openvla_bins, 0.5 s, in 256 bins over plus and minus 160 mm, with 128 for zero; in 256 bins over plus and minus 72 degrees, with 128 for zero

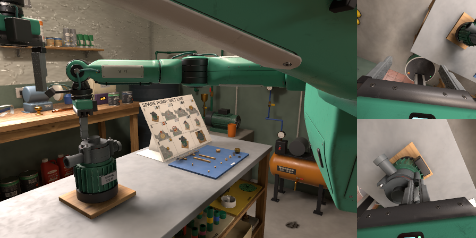R -313 52 846, -1 98 21, -47 -19 86, 12. L -293 -55 449, 1 98 21, 34 -20 92, 110. Base. Camera 1265, -1 -98 -21

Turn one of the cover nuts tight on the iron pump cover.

128 128 128 128 125 127 62 128 128 128 128 128 128 255 128 128 128
